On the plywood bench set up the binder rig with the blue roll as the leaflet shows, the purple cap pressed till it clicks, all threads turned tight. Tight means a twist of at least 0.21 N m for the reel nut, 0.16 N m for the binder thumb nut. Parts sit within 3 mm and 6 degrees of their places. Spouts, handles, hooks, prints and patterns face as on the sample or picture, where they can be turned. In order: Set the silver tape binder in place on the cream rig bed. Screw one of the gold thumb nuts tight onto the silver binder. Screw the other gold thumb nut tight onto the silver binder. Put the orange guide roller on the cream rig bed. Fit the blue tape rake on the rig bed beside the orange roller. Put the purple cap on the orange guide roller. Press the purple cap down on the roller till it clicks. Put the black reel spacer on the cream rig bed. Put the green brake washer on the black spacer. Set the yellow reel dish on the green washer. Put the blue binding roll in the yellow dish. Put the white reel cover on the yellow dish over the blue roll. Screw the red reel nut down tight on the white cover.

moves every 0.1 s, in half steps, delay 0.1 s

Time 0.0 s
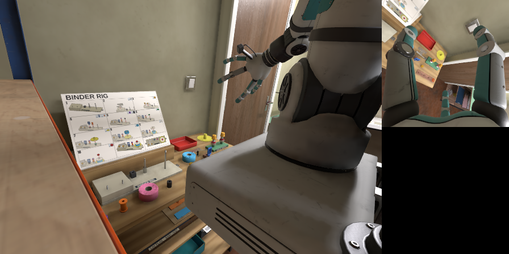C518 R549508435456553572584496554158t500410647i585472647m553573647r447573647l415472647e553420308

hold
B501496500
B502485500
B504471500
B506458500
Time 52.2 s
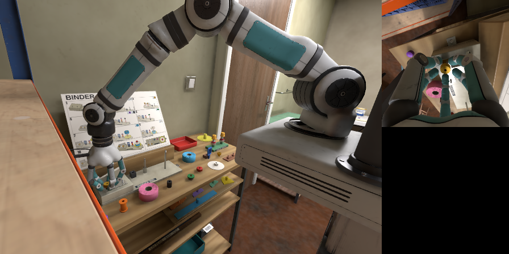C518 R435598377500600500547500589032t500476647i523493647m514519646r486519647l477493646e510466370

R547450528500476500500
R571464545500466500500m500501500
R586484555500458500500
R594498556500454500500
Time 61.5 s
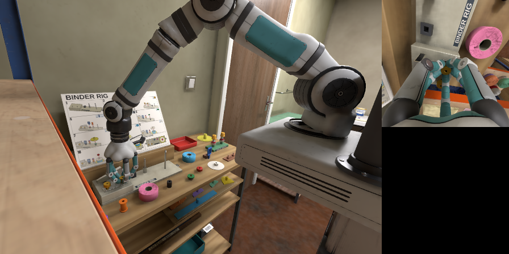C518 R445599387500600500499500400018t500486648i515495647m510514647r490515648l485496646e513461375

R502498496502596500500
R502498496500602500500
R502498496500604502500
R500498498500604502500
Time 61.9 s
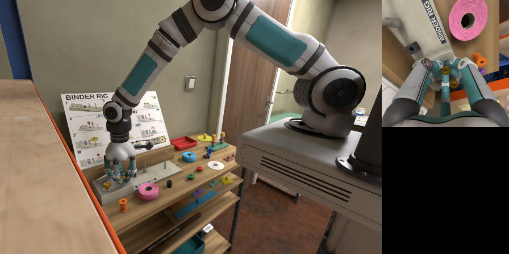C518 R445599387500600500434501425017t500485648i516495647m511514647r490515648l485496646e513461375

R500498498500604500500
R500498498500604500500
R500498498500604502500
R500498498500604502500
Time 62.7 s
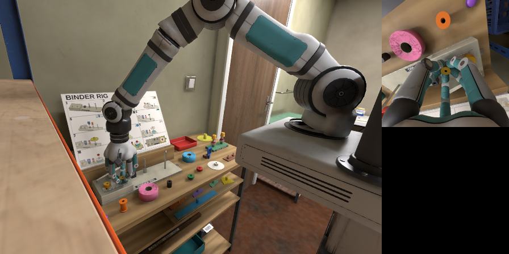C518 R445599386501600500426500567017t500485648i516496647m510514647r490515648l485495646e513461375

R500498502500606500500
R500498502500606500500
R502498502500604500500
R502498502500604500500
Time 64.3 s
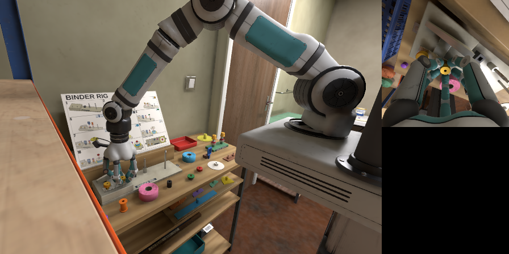C518 R445599386501600500589500545028t500479647i520494646m513518646r487518647l479494646e513461375

R502496498500398502500t500500499l500500501
R502498500500398500500t500502500i499500500m499498500r501499500l502500500
R502498500500398500500l503500500
R502498500500398500500
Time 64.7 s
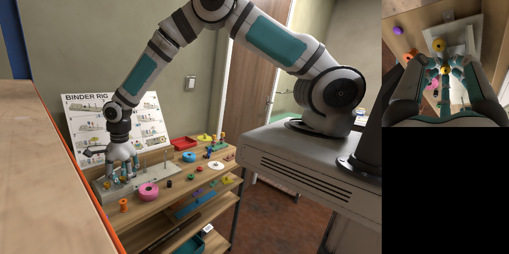C518 R445599386500600500532500595029t500478647i521493647m513518646r487518647l478493647e513461375

R502498500500400500500
R502498500500400500500
R502498498500398500500
R504496499500398500500
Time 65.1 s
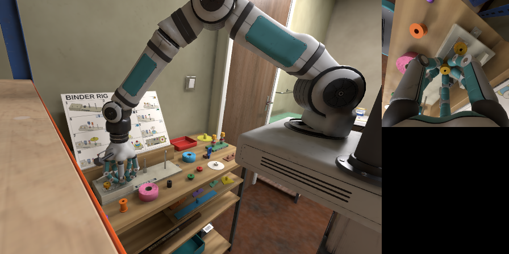C518 R445599386500600500457500590028t500478647i521493646m513518646r487518647l479493647e513461375

R504496501500398500500
R502498500500398500500
R502498500500398500500
R502498500498398500500
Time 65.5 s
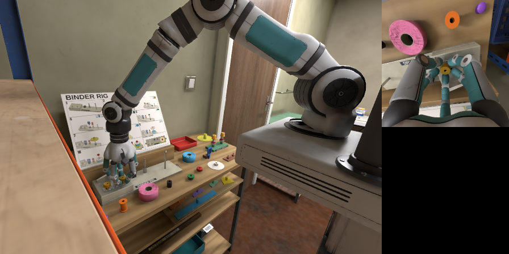C518 R445599386500600501406500534028t500478647i521493646m513518646r487518647l479493647e513461375

R502498500498398500500
R502498500500398500500
R504498501500398500500
R504498499500398502500
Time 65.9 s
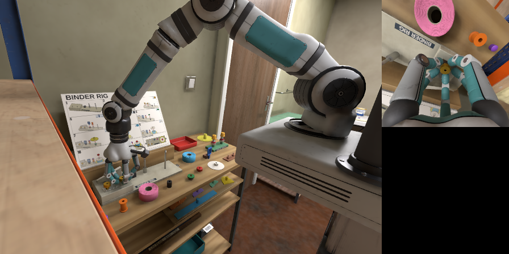C518 R444599386500600500409500458028t500478647i521493646m513518646r487518647l479493647e513461375

R502498500500398502500
R502496500500398500500
R502496500500398500500
R502498498500398500500
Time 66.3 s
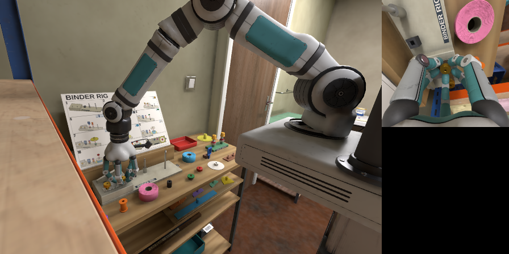C518 R445599386500600500465500406028t500478647i521493646m513518646r487518647l479493647e513461375

R504498501500400500500
R504498501500400500500
R502498500500398502500
R502498498500398502500
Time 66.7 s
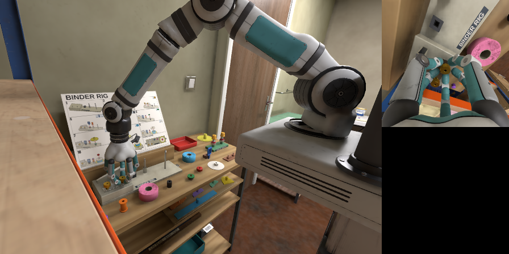C518 R445599386500600500540500408028t500478647i521493646m513518646r487518647l479493647e513461375

R504496501500402500500t500502500i499500500m499499500r501498500l502501500
R502496500500418500500t500505500i496501500m497496500r503495500l505502500
R502498500500438500500t500505500
R504498501500466500500t500505500i495501500m497496500r504495499l505502500
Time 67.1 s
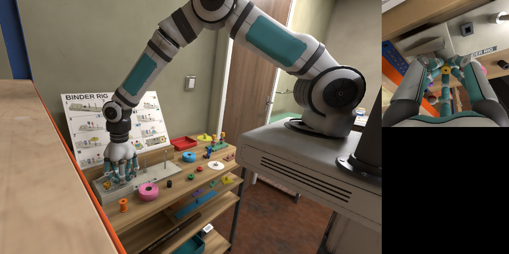C518 R444599386500600500588500453023t500481647i519494647m512516647r489516647l482494647e513461375

Rt500501500i495502500r501499499l505502500
Rt500504497i495501497m497496497r504495496l505502497
R502500498500500502500t500509495i489503493m493490493r508489493l512504493
Rt500513492i483505489m490485489r512484489l518506488
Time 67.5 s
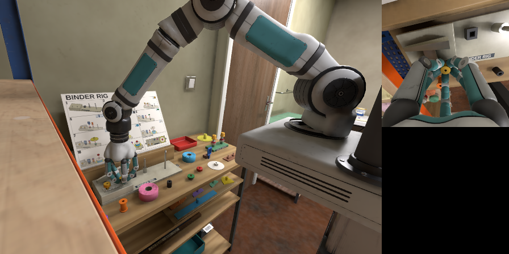C518 R445599386500600500592500462019t500483647i517495647m510515647r489514647l484494647e513461375

R502496500500500500500t500513493r512484489
R502496500
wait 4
R504494501
hold
hold
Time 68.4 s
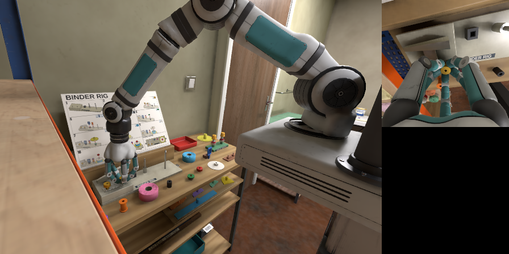C518 R445599386500600500593500462017t500484646i517495646m510514646r490513646l485494646e513461375

R504494501500524500500
R504494501500550500500
R504494501500574500500i483506489r511486490l516507489
R504494501500594500500
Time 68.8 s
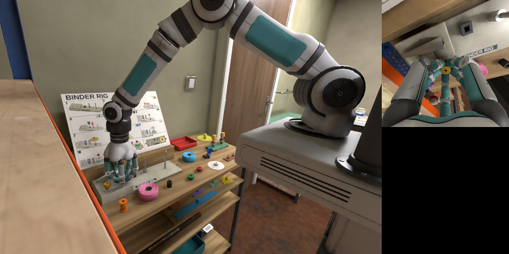C518 R445599386500600500580500440017t500484646i517494646m510513646r490513646l485495646e513461375

R504494501500602500500
R504494501500602500500
R504494501500602500500
R504494501500602500500
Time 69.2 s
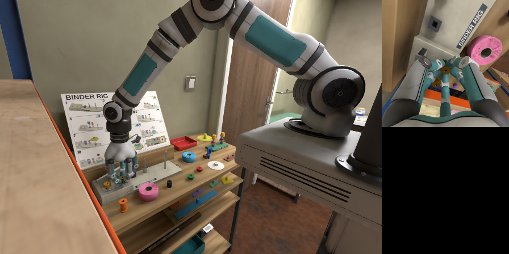C518 R444599386500600500517500401017t500484646i516495646m511513646r490514646l485495646e513461375

R504494501500604500500i483505490m489486490l517505490
R504494499500604500500
R504494499500602500500
R502494498500602500500
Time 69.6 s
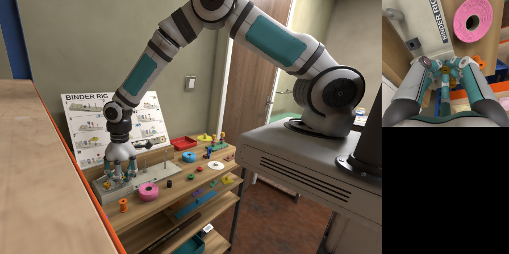C518 R445599386500600500443500418017t500484646i516495646m510514646r490514647l485495646e513461375

R502494498500604500500
R502494498500602500500
R502494498500602500500
R502494500500602500500
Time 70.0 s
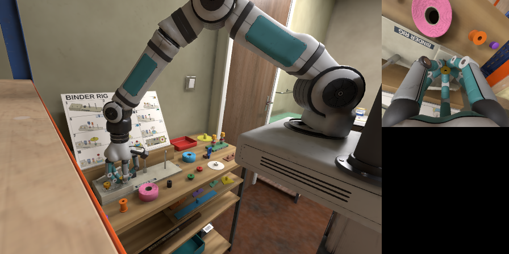C518 R445599386500600500402500482017t500484646i516495646m510514646r490514647l485495646e513461375

R502494500500602500500
R502494500500602500500
R502496498500602500500
R502496500500602502500
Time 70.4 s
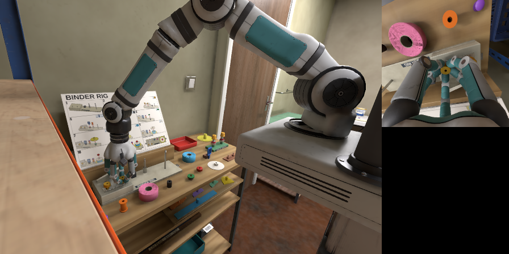C518 R445599386501600500417500556017t500484646i516495646m510514646r490514647l485495646e513461375

R502494500500602502500
R502494500500602500500
R502494500500602500500i483506490m489487490r510485490l517505489
R502494500500602502500
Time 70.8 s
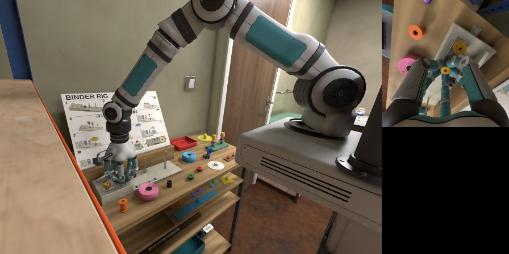C518 R445599386501600500480500598017t500484646i516495646m510513646r490514647l485495646e513461375

R502494500500602502500
R502494500500602500500
R502496500500602500500
R502496500500600500500t500509495i487504493m492490493r508489493l513504492
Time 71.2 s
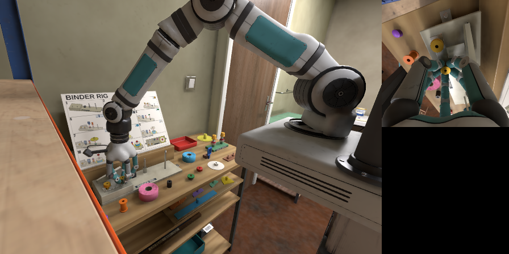C518 R445599386500600500555500584017t500484646i516495646m510514646r490513647l485495646e513461375

R502494500500600500500t500503499i496501498m497496498r503496498l505502498
R502494500500600500500t500499500i501500500m501500500r500501500l499500500
R502496500500584500500
R504496501500558500500t500499499m500500499r500500499
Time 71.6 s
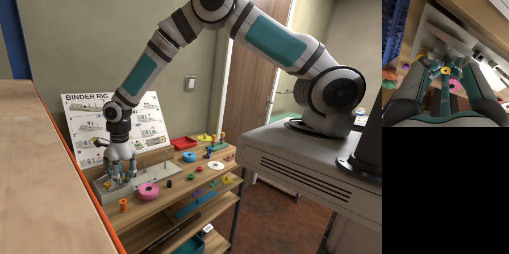C518 R445599386500600499597500524021t500482647i518494647m511515647r489515647l483495647e513461375

R504496501502510500500i501500499m500501499r499500499l500499499
R504498501502462500500t500498499i503499499m501502499r498501499l498499499
R502498498500426500500t500498500i503499500m501502500
R504498501500406500500i501499500
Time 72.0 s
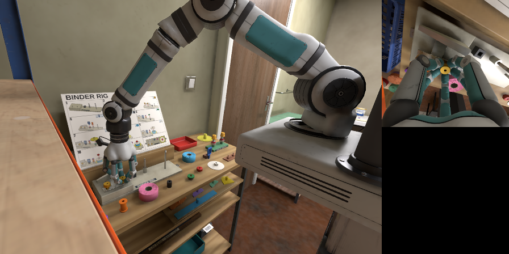C518 R445599386500600500596500529023t500481646i519494645m512516646r488516646l482494646e513461375

R504498501500400500500r499501500
R504498501498400500500i500500501l499500501
R502498498498398500500
R502498500500398500500
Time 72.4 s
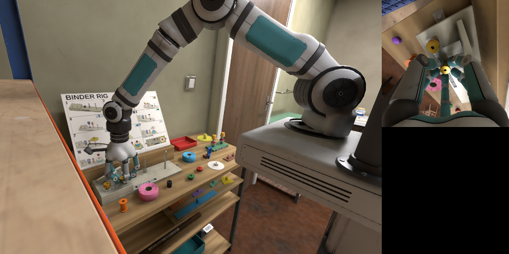C518 R445599386500600500550500587026t500479646i520494646m512517646r487517646l480493646e513461375

R502498500500398500500t500499500r500501500l499500500
R502498498500398500500
R504498499500398502500m501501501
R504496501500398502500
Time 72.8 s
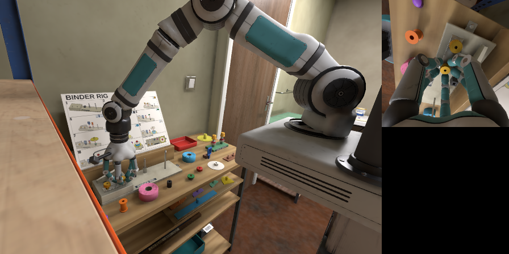C518 R445599386500600500474500597027t500479646i520494647m512517646r487517646l480493647e513461375

R502496500500398500500
R502498500500398500500
R502498500500398500500
R502498500500398500500
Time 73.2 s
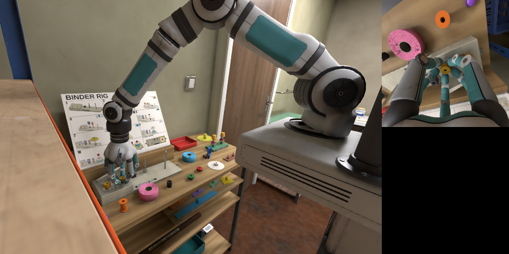C518 R445599386500600500414500551028t500478646i520494647m513518647r487518646l479493647e513461375

R502496500500398500500
R504498501500398500500
R504498501500400500500
R502498498500400500500
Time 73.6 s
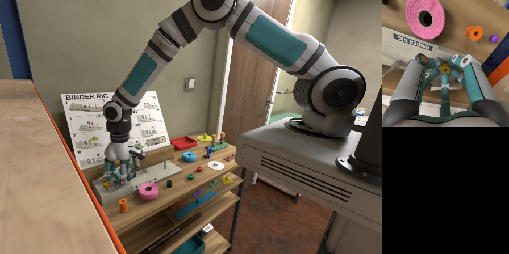C518 R445599386500600500403500476028t500478646i520494647m513518647r487518646l479493647e513461375

R502496498500398500500
R502498500500398500500
R504498501500398500500
R504498501500398500500
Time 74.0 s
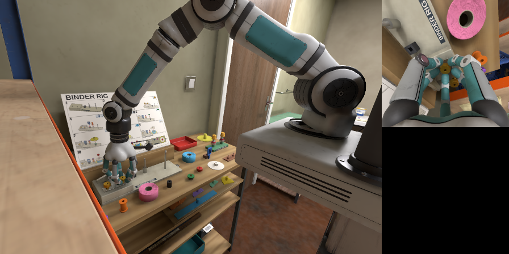C518 R445599386500600500447500415028t500478646i520494647m513518647r487518646l479493647e513461375

R502496500500398502500
R502498500500398502500
R502498500500398500500
R502498500500398500500
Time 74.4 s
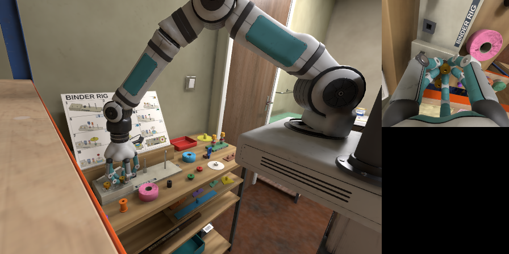C518 R445599386500600500522500403028t500478646i520494647m513518647r487518646l479493647e513461375

R502498498500398500500
R504498499500402500500t500501500i498500500m499498500r501499500l502500500
R504496501500418502500t500504500i495501500m497496500r503497500l505501500
R504496501500438502500
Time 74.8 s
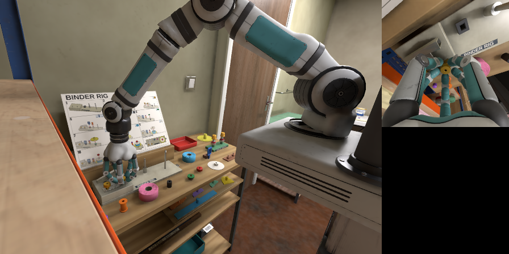C518 R445599386500600500583500444026t500479646i520494647m513517647r487517646l480493647e513461375

R502498500500466500500t500504500i495502500m496495500r503496500l505502500
Rt500499500i499500500m496495500r503496500l501501500
Rt500502499i496501498m498496498r502498499l504502498
Rt500507497i489503494m494491493r506492495l510504494
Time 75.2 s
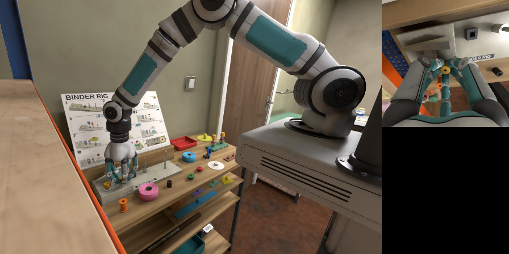C518 R445599386500600500593500463020t500481647i517495648m510514648r489515647l483494647e513461375

R502498500500504500500t500512494i483505490m490486489r509487490l517506490
R502498500500524500500t500512493i481506488m488484488r511485489l518507489
R502498500500548502500m489485489
R502496500500574502500m488485489r510486490l517506489
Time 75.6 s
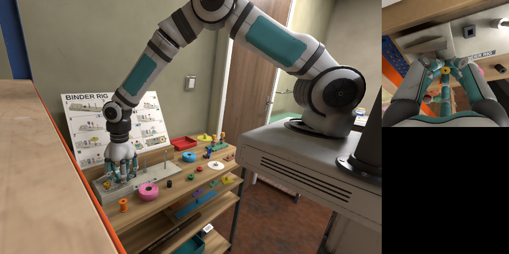C518 R445599386500600500587500451017t500483646i516495646m510513647r490514646l484495646e513461375

R502496500500594500500t500511494
R502496500500600500500m488486489l518505489
R502496500502602500500
R502496500500602500500
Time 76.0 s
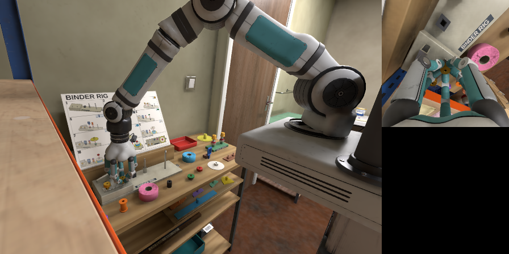C518 R445599386500600500536500407018t500483646i516495646m510513647r490514646l484495646e513461375

R502496500500602500500
R502496500500602500500
R502496500500602500500
R502496500500602500500
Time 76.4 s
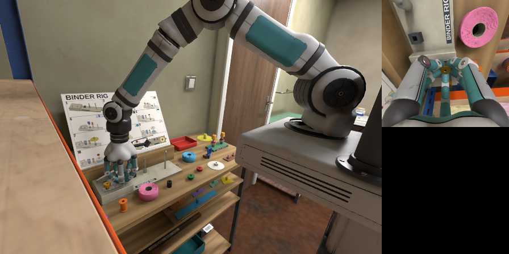C518 R445599386500600500460500408017t500483646i516496646m510513647r490514646l485494646e513461375

R502496500500602500500
R502496500500602500500
R502496500500602500500
R502496500500602500500m488486490r511487490l517506490
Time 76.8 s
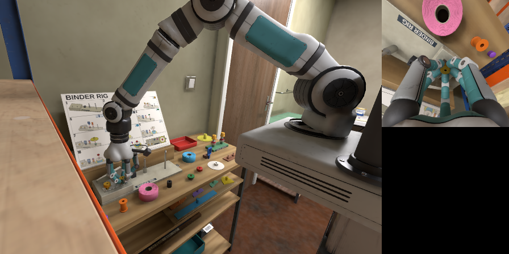C518 R445599386500600500407500463017t500483646i516496646m510513647r490513646l485494646e513461375

R502496500500602500500
R504496501500602500500
R504496501500602500500
R502496500500602500500
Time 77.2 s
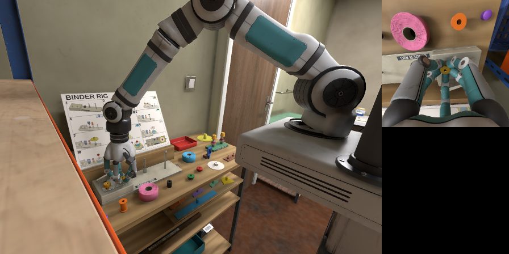C518 R445599386500600500408500539017t500483646i516496646m510513647r490514646l484495646e513461375

R502496500500602500500
R504496501500602500500
R504496501500602500500
R502496500500602500500
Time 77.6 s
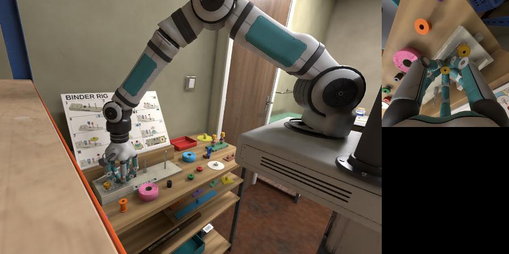C518 R445599386500600500461500592017t500483646i516496646m510513647r490514646l484494646e513461375

R502496500500602500500m487487490l517506489
R504496501500602500500
R504496501502602500500
R502496500502602500500
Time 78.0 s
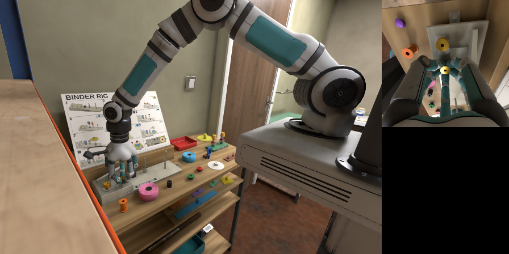C518 R445599386500600500537500593017t500483646i516496646m509513647r490514646l484494646e513461375

R502496498500602500500t500509495i486504492m491490493r508490493l513505492
R504496501500602500500t500503499i495501498m497496498r503496498l505502498
R504498501500598500500t500499500i500499500m501500500r500499500l500499500
R504498499500582502500i501500500r500501500l500499500
